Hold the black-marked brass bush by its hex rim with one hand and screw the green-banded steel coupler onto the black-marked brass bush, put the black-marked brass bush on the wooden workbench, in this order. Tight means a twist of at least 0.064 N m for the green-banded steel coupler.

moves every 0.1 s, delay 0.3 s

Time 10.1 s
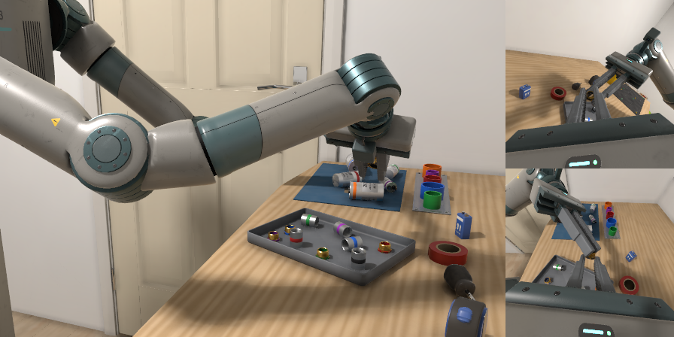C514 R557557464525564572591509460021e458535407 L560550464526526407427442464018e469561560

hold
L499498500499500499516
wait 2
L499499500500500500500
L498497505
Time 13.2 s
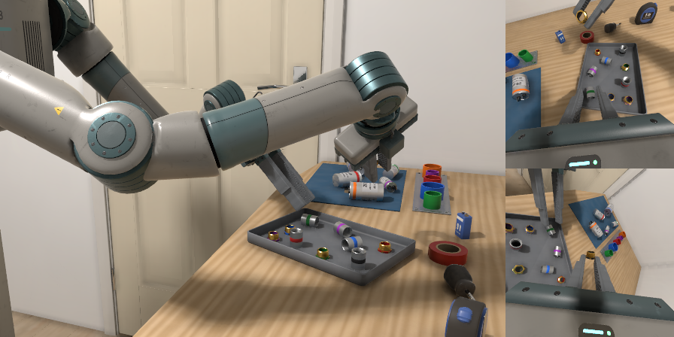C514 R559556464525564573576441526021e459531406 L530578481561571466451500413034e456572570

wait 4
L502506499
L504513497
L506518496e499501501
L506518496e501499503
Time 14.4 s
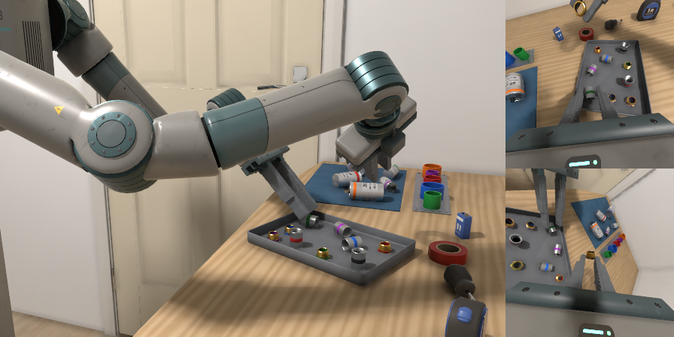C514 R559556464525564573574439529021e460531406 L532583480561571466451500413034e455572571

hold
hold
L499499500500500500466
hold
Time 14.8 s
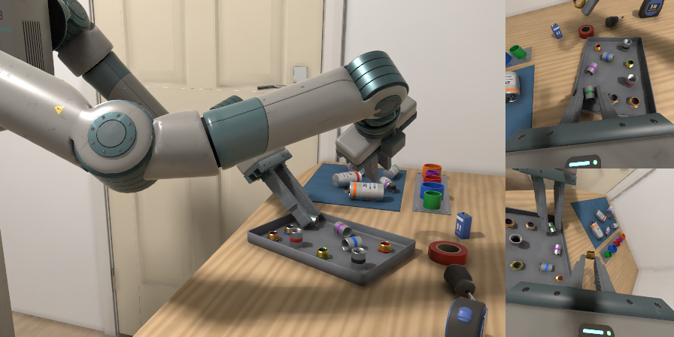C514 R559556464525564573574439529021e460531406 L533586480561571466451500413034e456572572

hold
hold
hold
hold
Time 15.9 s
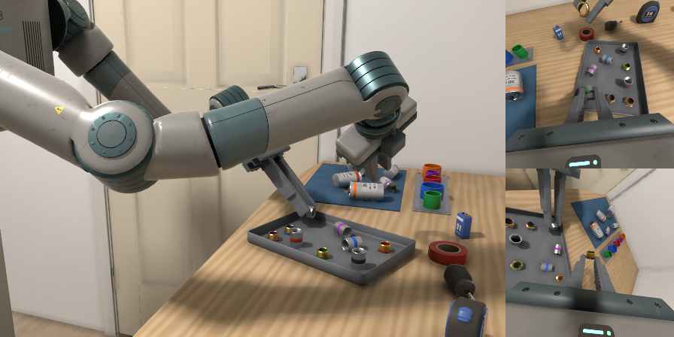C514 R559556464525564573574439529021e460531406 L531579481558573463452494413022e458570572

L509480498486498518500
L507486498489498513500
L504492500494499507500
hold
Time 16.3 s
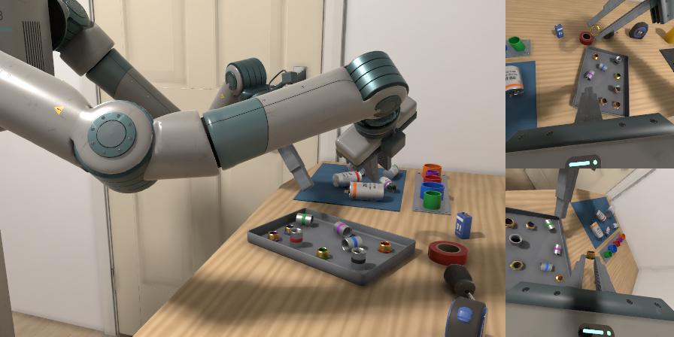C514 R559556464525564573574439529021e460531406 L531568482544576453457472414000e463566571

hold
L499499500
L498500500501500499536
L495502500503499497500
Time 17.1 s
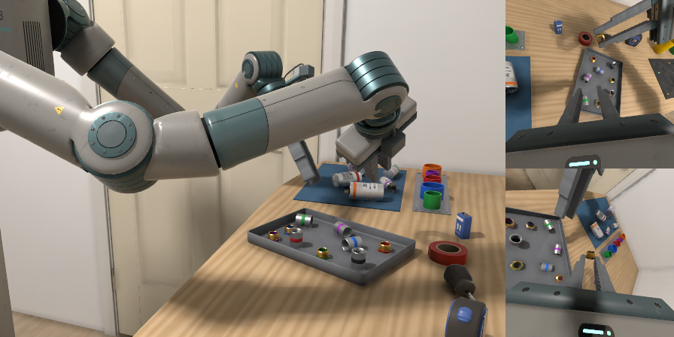C514 R560556464525564573574439529021e460531406 L533566481537577448462462416036e465564570

L487516500514497487500e498502502
L491517499514497487500e504495506
L496517499512497489500e508490508
L500515498510498491500e509490505
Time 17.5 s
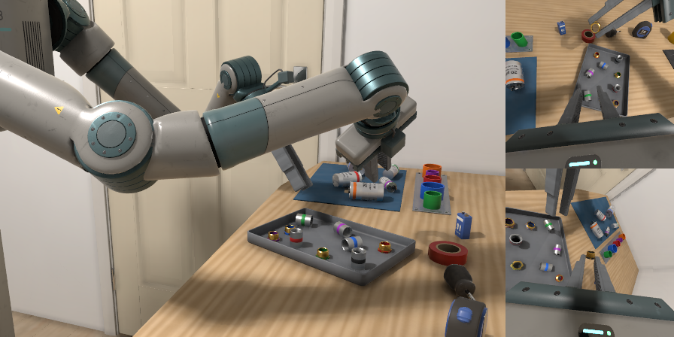C514 R559556464525564573574439529021e460531406 L528570482549577460460479411036e463566570

L502512499507499493500e507492502
L501508499505499496500e505495501
hold
hold
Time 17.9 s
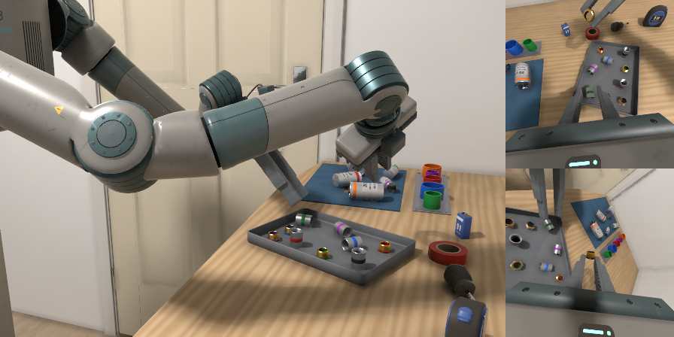C514 R559556464525564573574439529021e460531406 L527576481560575472462497408036e464564572

hold
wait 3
L502506499
L504513498
L506518497500501500500
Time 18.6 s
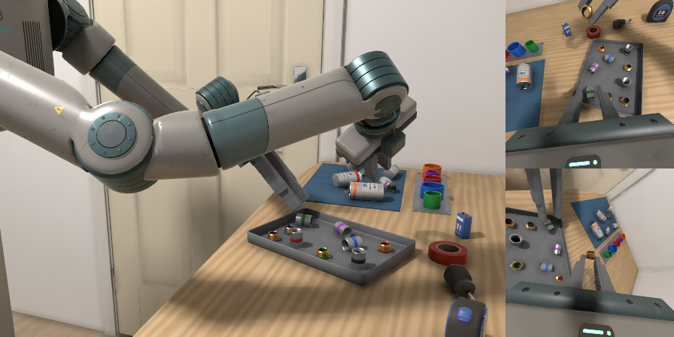C514 R559556464525564573574439529021e460531406 L528578481562574475463500407036e465563572

L506517498
L505514498e499500503
L503510499e500499503
Le501498502
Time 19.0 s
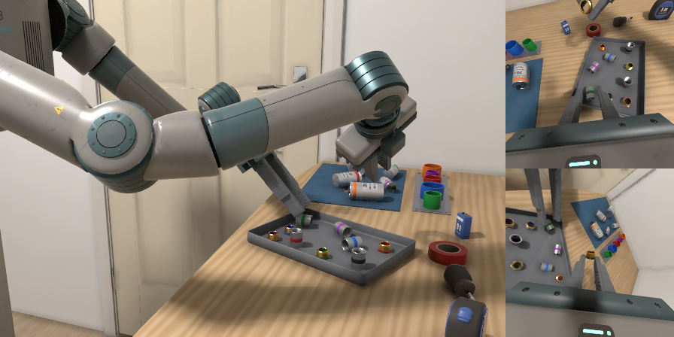C514 R559556464525564573574439529021e460531406 L529581481562575475462500407036e464564572

hold
hold
L499499500
L499499500500500500464
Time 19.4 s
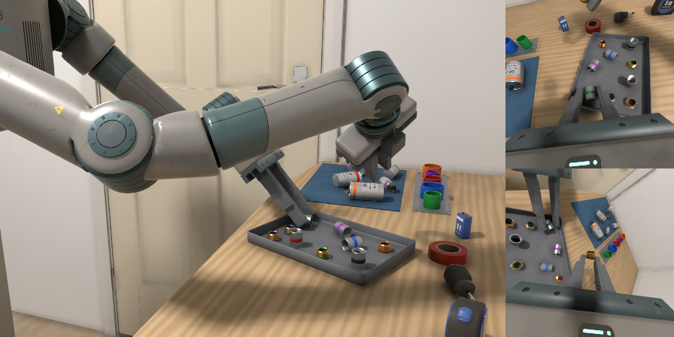C514 R559556464525564573574439529021e460531406 L530586480562574475462500408036e464564573

hold
hold
hold
hold
hold
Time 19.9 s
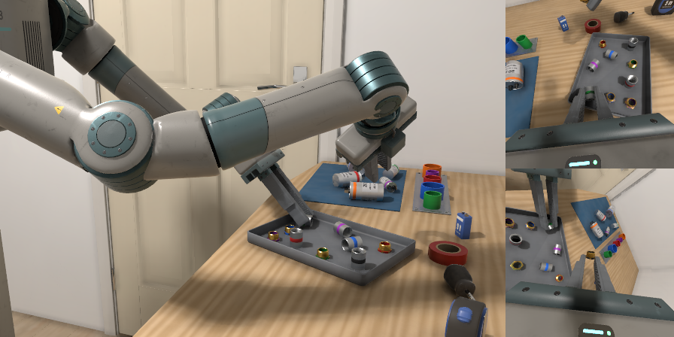C514 R559556464525564573574439529021e460531406 L531586480562574475462500408022e464564573

L495487501498500502500
L491475503495500505500
L490463504491499509500
L492460505489499512500
L498463503487499515500
L503469502486500516500
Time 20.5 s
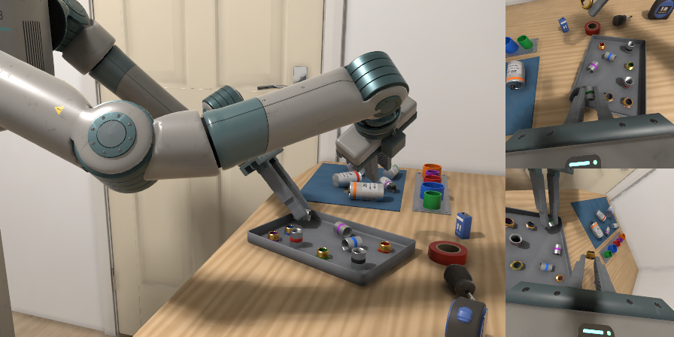C514 R559556464525564573574439529021e460531406 L529581481559575472462496408022e465563574

L508476500485500517500
L511480499484499517500
L513482498484499517500
L513483497484499516500
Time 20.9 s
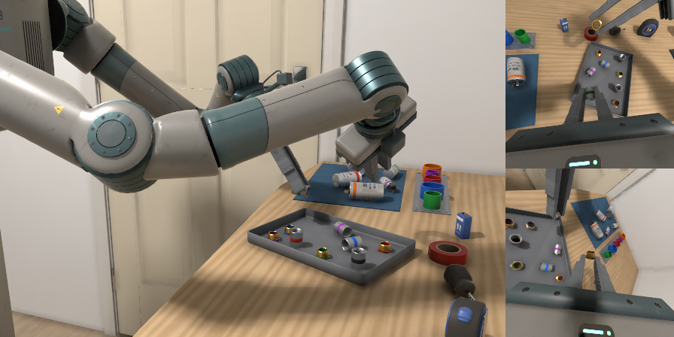C514 R559556464525564573574439528021e460531406 L529569481546580461465476409022e468559575

L513483498485499516500
L513484498485499516500
L513483498484499516500
L513483497484499516500
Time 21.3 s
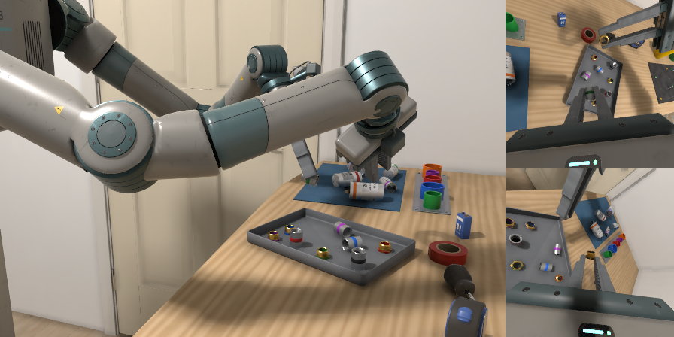C514 R560556464525564573574439529021e460531406 L533564481530579447473453416022e471556575

L513483498484499516500
L513483498485499516500
L513484498485499517500
L513484497485499517500
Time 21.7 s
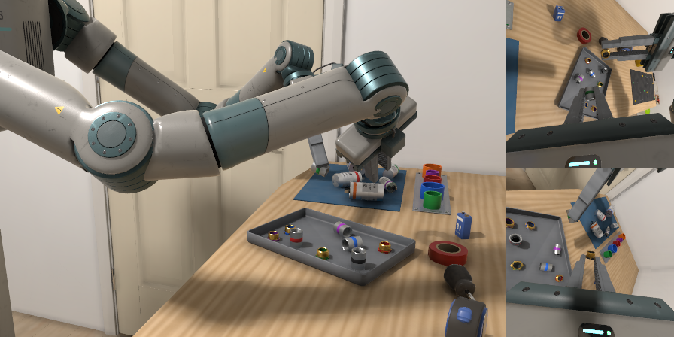C514 R560556464525564573574439529021e460531406 L538558480516573433485435426022e472554573

L513484497484499517500
L513484496485499516500
L514487492485499516500
L514489487485499515500
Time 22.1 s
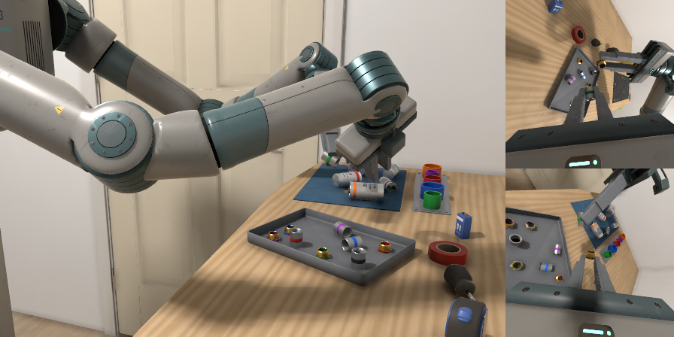C514 R560556464525564573574439529021e460531406 L543553479502561421501421439022e475552570

L515493481487499514500
L514497478489499512500
L512500478492499509500
L509501481494499507500
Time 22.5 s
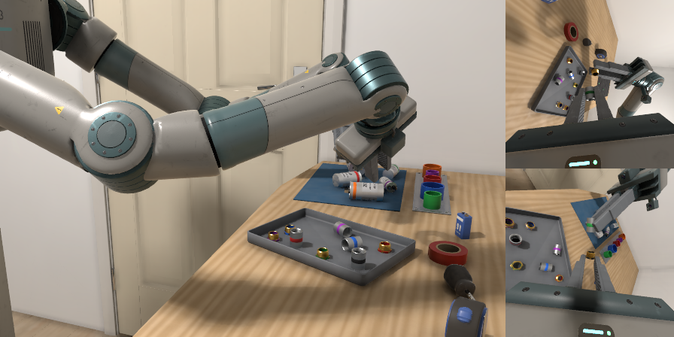C514 R560556464525564573574439529021e460531406 L548549476492546412517413453022e478549564

L505500488
hold
hold
hold
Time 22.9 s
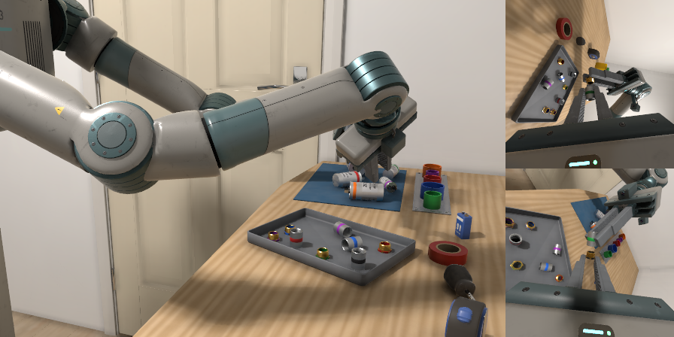C514 R560556464525564573574439529021e459531406 L552550469488536407527412462022e480546556

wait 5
L500500499
L502501497
L503501496
L502501496
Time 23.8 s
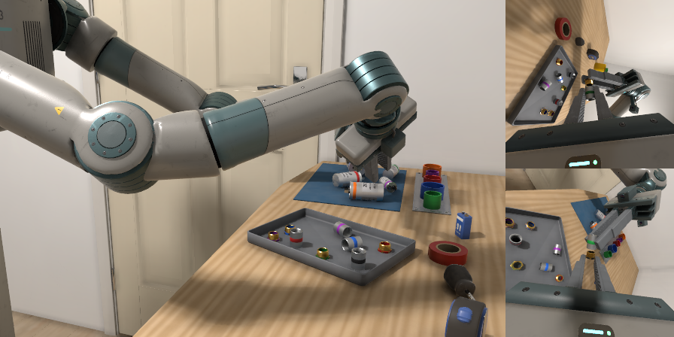C514 R559556464525564573574439529021e459531406 L553549468488535407528412463022e481545555

L501500497500500500500
L500500498
L500500498
L500500499500501499500
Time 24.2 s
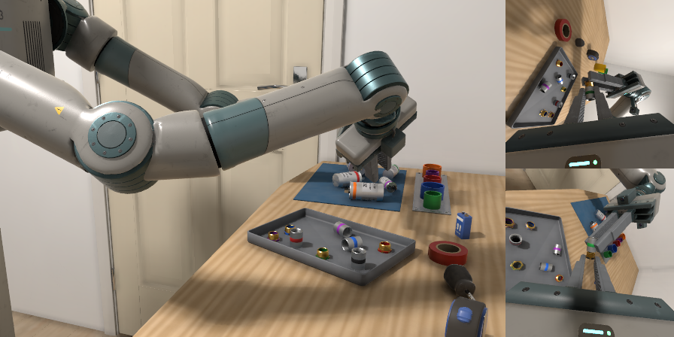C514 R560556464525564573574439529021e460531406 L554550467488535407528412463022e481544554

L500500499505504495500
L500499499510507490500
L499499499515510486500
L499499500516511485500
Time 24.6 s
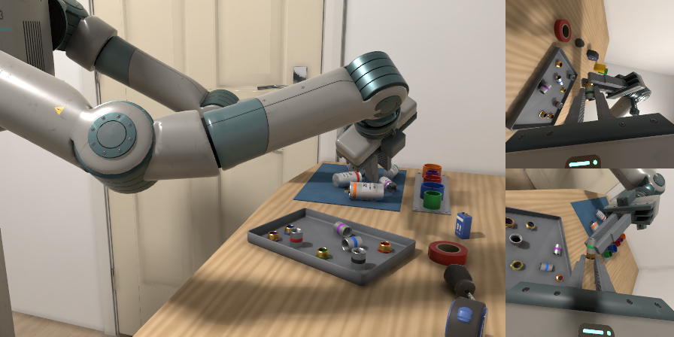C514 R560556464525564572574439529021e459531406 L554551467488535407528412463022e482543553

L499499500516512484500e514470487
L499499500516512484500
L499499500516511484500
L499499500516511484500
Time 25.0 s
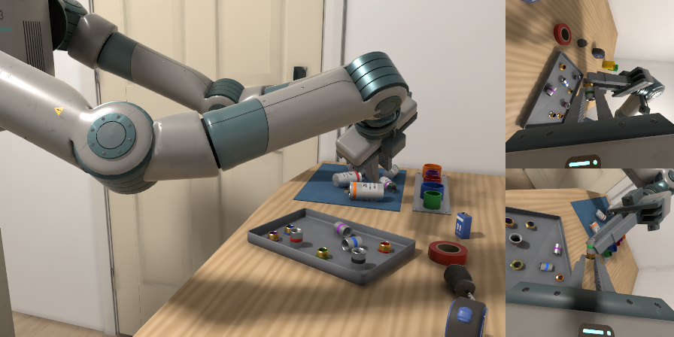C514 R560556464525564572574439528021e459531406 L554551467484549414512415449022e486536552

L499499500516511484500
L499499500516512484500
L499499500516512484500
L499500500516512484500
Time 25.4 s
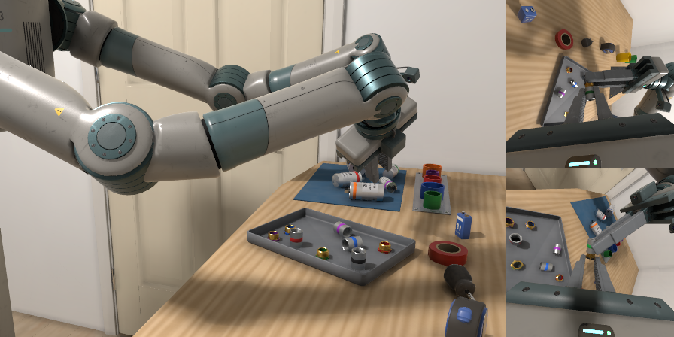C514 R560556464525564573574439528021e459531406 L554551467484567428489426434022e489528549

L499499500516512484500
L499499500515511485500
L498498501510508490500
L497498502505504495500
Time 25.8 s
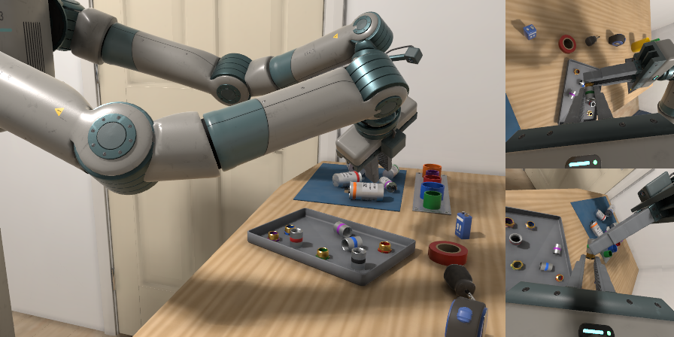C514 R560556464525564573574439528021e459531406 L554551467489582444466444425022e491521546

L497498503
hold
hold
hold
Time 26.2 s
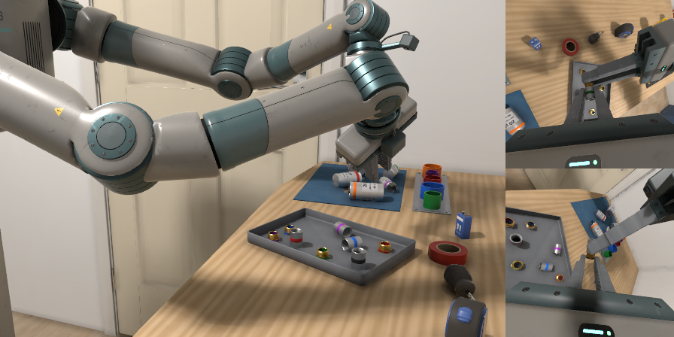C514 R559556464525564573574439528021e460531406 L554550467496590456452460422022e492518544

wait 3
L498498501500501500514
hold
hold
L498498501500500500500
hold
L498499500
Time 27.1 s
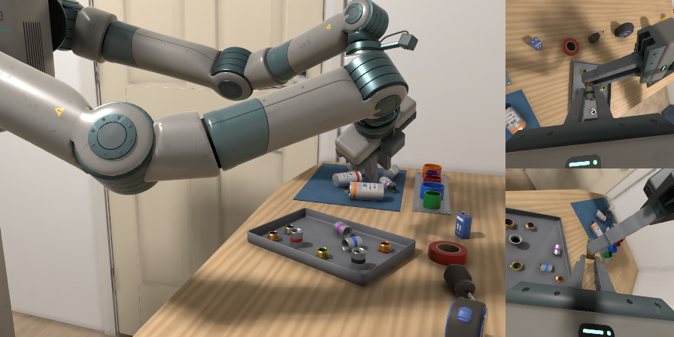C514 R559556464525564573574439529021e459531406 L554550467496590456452460422022e492518545

R498499500501502502500 L499499499497499497500
R498499500502505505500 L500499499493498492500
R498499500503507508500 L501498501489496487500
R498499501503509510500 L501498502487495484500e485542531
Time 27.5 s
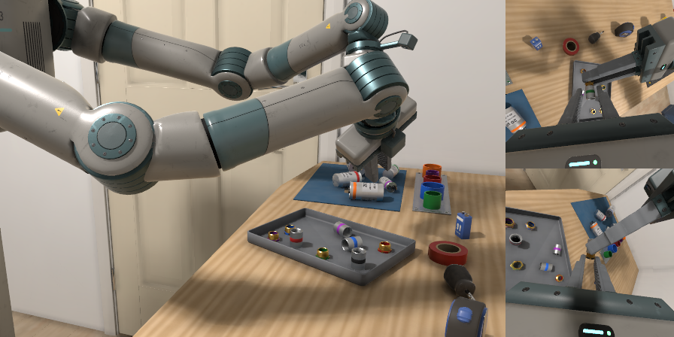C514 R559556464525564573574439529021e460531406 L554550467496590456452460422036e492518545

R497499501503509511500 L500497502486494484500
R497499500503509511500 L500497502485494484500
R497500499503509510500 L500496502485494484500
R498500499503510510500 L501496502485494485500
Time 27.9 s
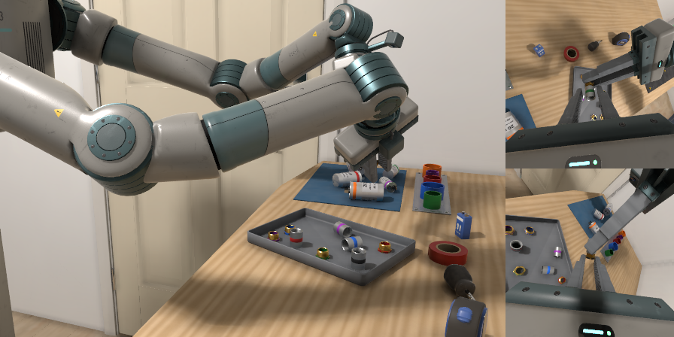C514 R559556464525564573580444522021e459532406 L555550467508585448450458424036e489528553

R498499500503508509500 L500496501487494487500
hold
L499498500
R498499500
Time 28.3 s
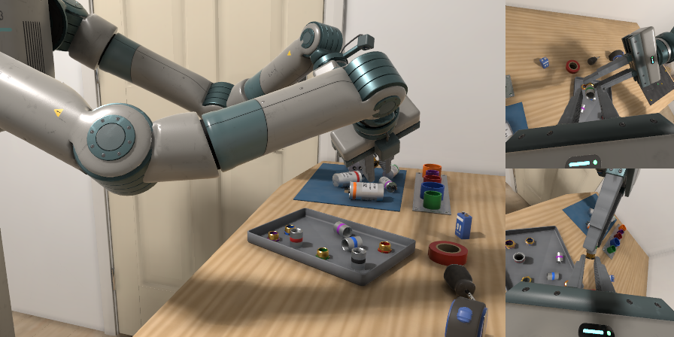C514 R559556464525565572588454510021e459532406 L555549468527571435447455428036e482542563

hold
hold
hold
hold
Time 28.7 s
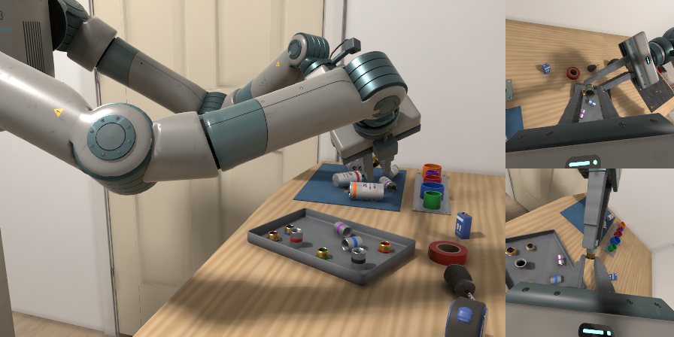C514 R559556464525564572591459506021e459532406 L555549468534564432446453430036e479547566

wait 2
L499499500492487515496
L498499500485473529500
L498499500479462541500e493515474
L498498499478459544500
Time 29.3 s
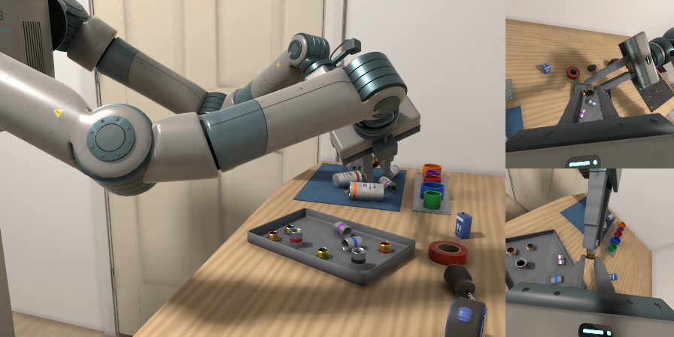C514 R559556464525564572591459506021e459532406 L555549468534564432447453429035e479547566

L499499499478458545500
L499499500478458545500
L499499500478458545500
L499499500478458545500
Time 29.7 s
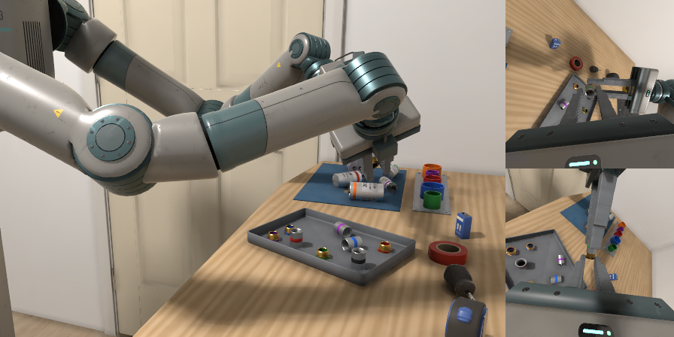C514 R559556464525564572591459506021e459532406 L555549468533564431505425434032e477551560

L499499500478457545500e491510464
L499499500478457545500
L499499500479458545500
L499499500479458545500
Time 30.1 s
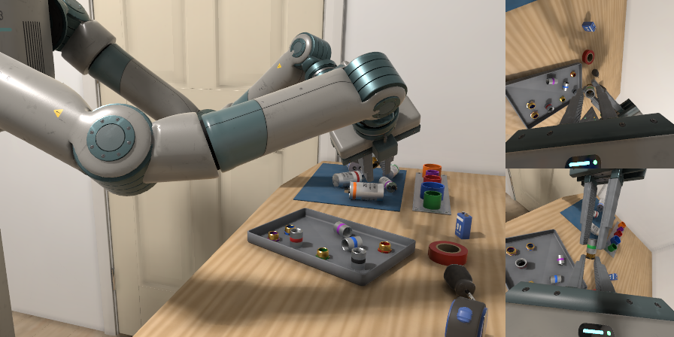C514 R559556464525564572591459506021e459532406 L555549468533564430570434472032e474556550

L499499500479458544500
L499499500480460542500e490500461
L499499500485471530500
L499499500494487514487
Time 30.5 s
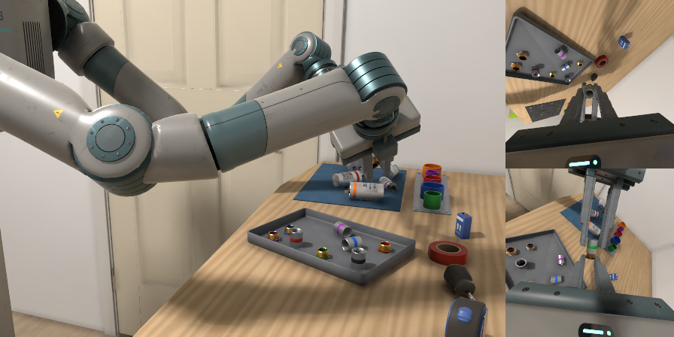C514 R559556464525564572591459506021e459532406 L555549468533564430594480526032e470558538

L499500500506510489500
L499499501515529469500
L499499501521541456500
L499498501524545452500
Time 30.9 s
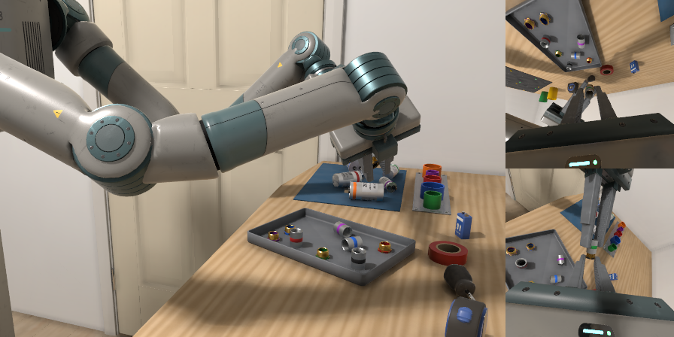C514 R559556464525564572591459506021e459532406 L555549468533564431583515554022e467559528

L499498500524545451500
L498498500524546451500e511491537
L498499500524546451500
L498499500524546451500
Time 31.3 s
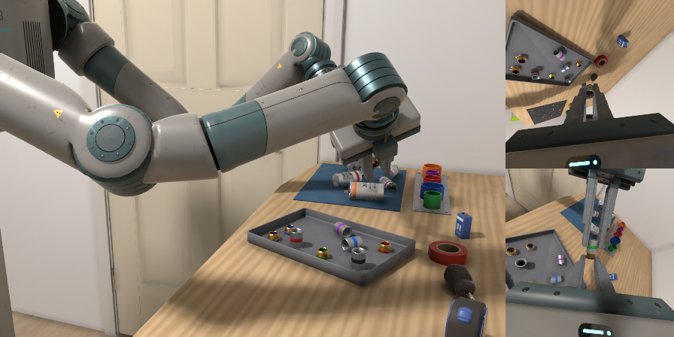C514 R559556464524564573591459506021e459532406 L555549468533564431592463510022e470558539

L498499500524546451500
L499499500524546451500
L499499500524546451500
L498499500524545451500
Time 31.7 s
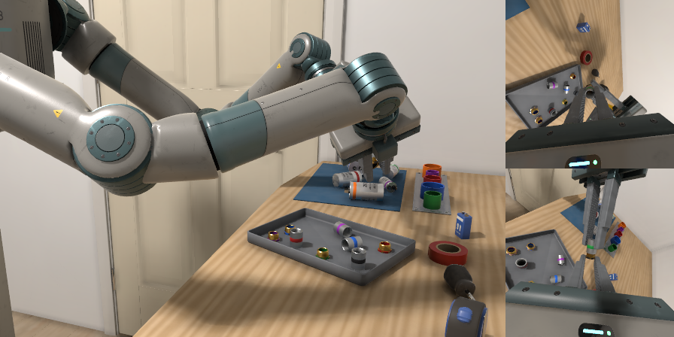C514 R559556464524564573591459506021e459532406 L555549468533564431547425453022e474555552

L498499501524545451500e508484522
L498499500524545451500
R499498500500501500500 L499499500524546451500
L499499500525546451500
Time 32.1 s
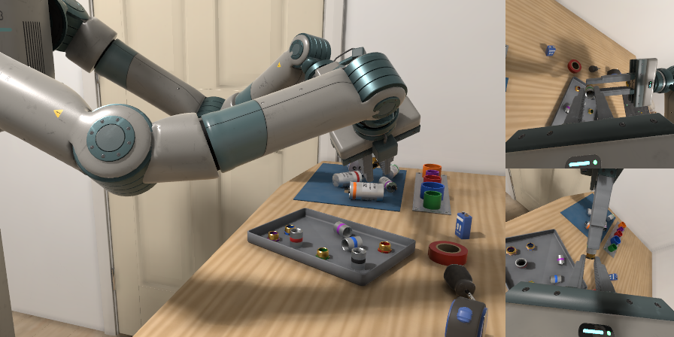C514 R559556464524564573591458506021e459532406 L555549468533564431471437428022e478550562

L499499501525546452500
L498499501525546452500
L498499500524546452500
L498499500524546451500
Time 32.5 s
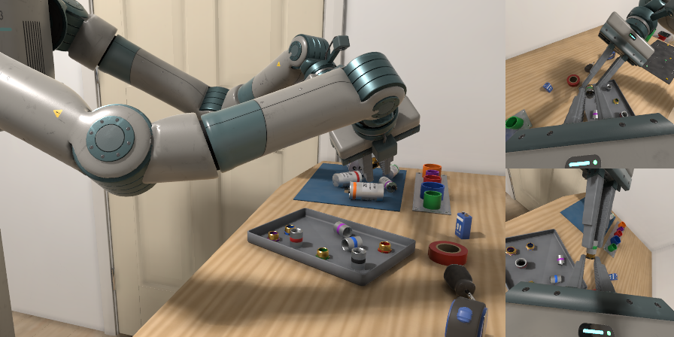C514 R559556464525564572591458506021e459532406 L555549468534564431414491450022e480544570

L499499500524546451500
L499499500525546451500e505484509
L499499500525546451500
L499499500525545451500
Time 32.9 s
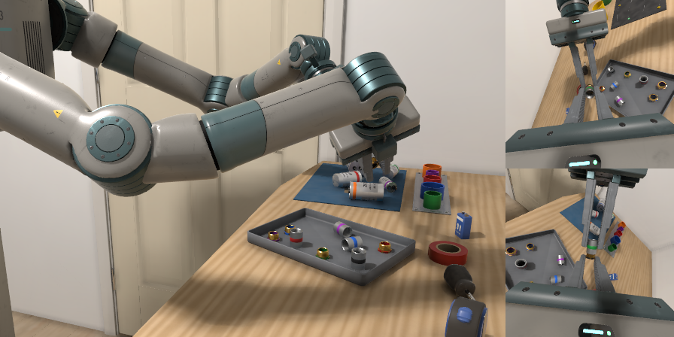C514 R559556464525565572591459506021e459532406 L555549468533564431414550505022e483537576

L499499500524545451500
L499499500524546451500
L499499501525546451500
L499499500525546451500
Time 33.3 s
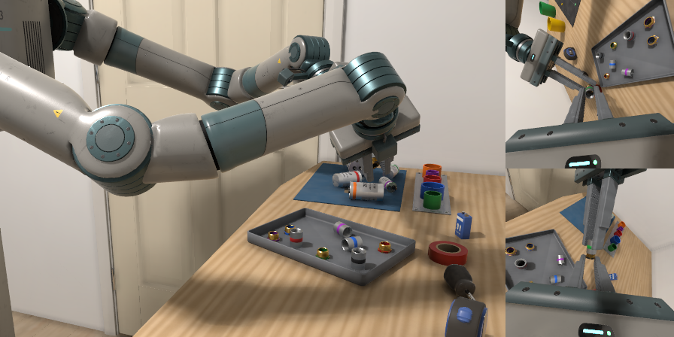C514 R559556464525564572591458506021e459532406 L555549468533564431470577557022e484532580

L499498500525545451500
L499499500523543454500
L499498500517531467500
hold
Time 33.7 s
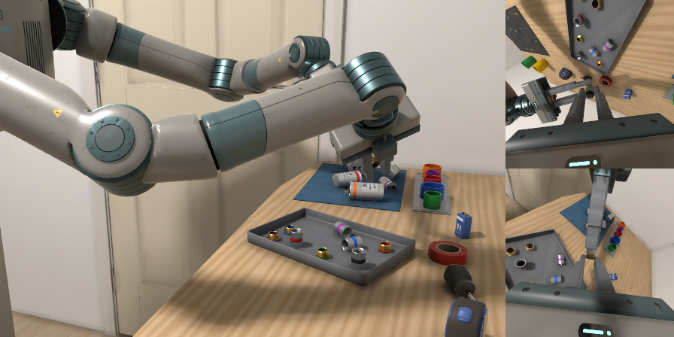C514 R559556464525564572591459506021e459532406 L555549468533564431547553571022e486526583

hold
hold
hold
L498499500492485516510
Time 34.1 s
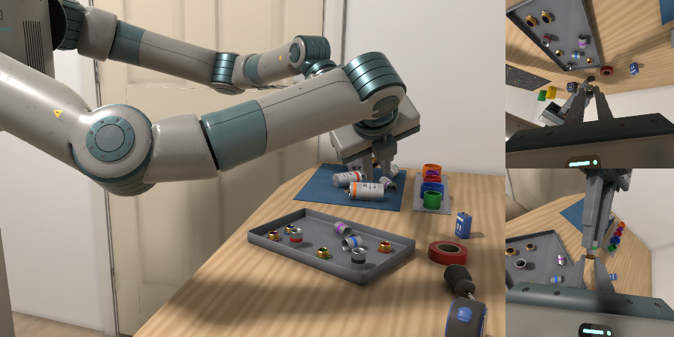C514 R559556464525564572591459505021e459532406 L555549468533564431581518555022e487521585

L498499499484470532500
L498500499478458544500
L499499499476455548500e497519489
L499499500476454548500
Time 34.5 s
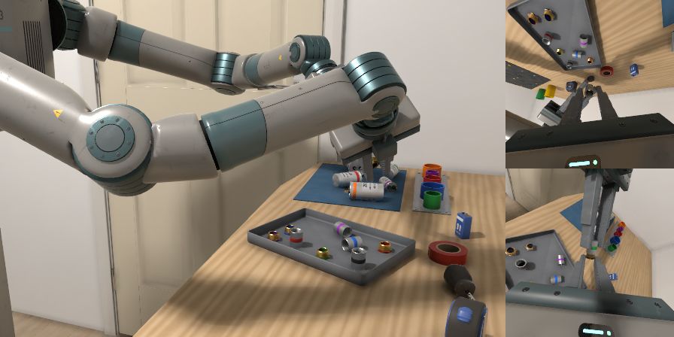C514 R559556464525564572591459506021e459532406 L555549468533564431575526560032e487521585

L499499500476454549500
L499499500476454549500
L499499499475454549500
L498499499475454548500
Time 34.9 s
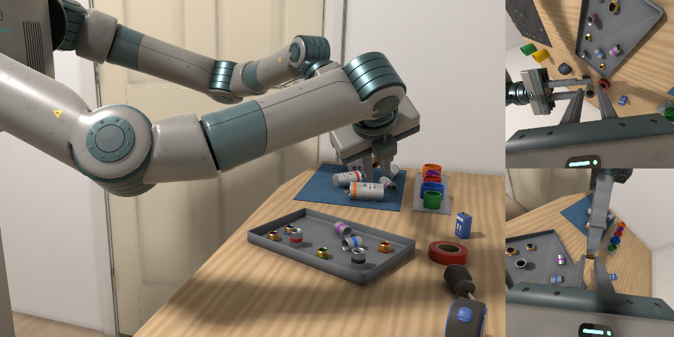C514 R559556464525565572591459506021e459532406 L555549468533564431510570570032e486527582

L499499500476454548500
L498499500476455548500
L499499500476455549500e494520482
L499499500476454549500
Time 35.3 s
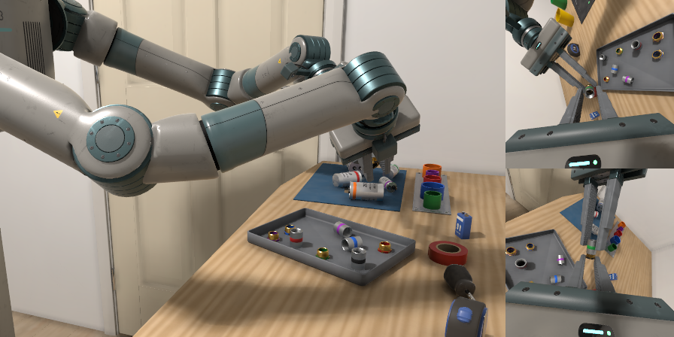C514 R559556464525564572591459506021e459532406 L555549468533564431437570534032e484533579

L499499499476454549500
L499499500476454548500
L499499499476454548500
L499499500476454548500
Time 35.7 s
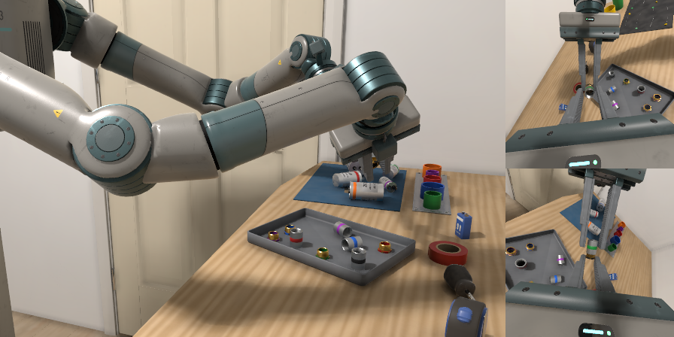C514 R559556464525564572591458506021e459532406 L555549468533564431406523477032e482539574

L499499499476454549500
L498499500476454549500e492519473
L499499500476454549500
L498499500476454549500
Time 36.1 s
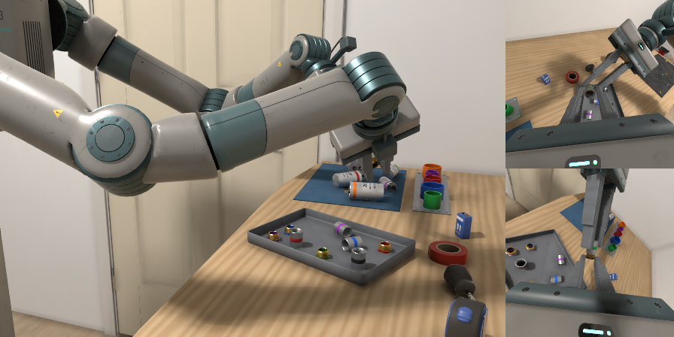C514 R559556464525564572591459506021e459532406 L555549468533564431436461434032e480545569

L499499500476454548500
L499499500476454549500
L499499500477454549500
L499499500477454549500e491510462
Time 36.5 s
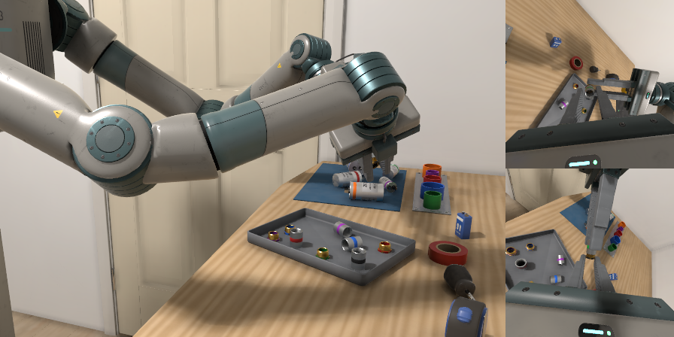C514 R559556464525564572591459506021e459532406 L555549468533564430509425435032e477551560

L499499499477454549500
L499499499476454548500
L498500500476454549500
L498499500476454549500
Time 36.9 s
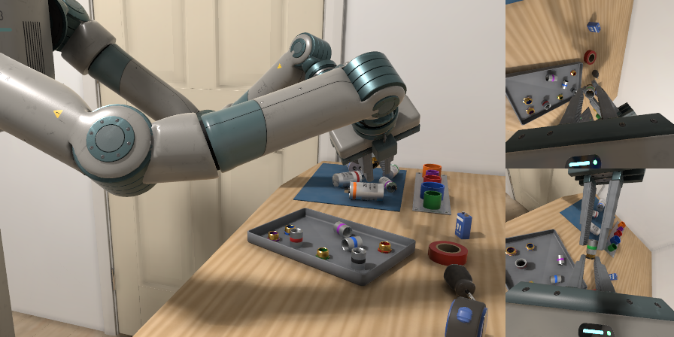C514 R559556464525564572591458506021e459532406 L555549468533564431576438479032e474556550

L499499500478457546500
L499499500485469533500
L499500500494486515487
L499499501506510489500e503498506
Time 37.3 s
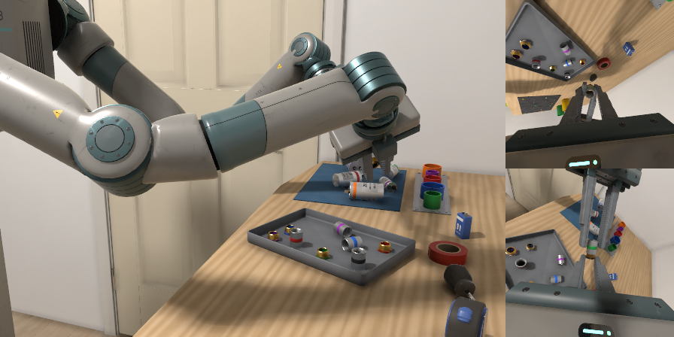C514 R559556464525564572591458506021e459532406 L555549468533564430593493537032e469559536

L500498501515528469500
L499498501521541456500
L499499501524545452500
L499499501524546451496
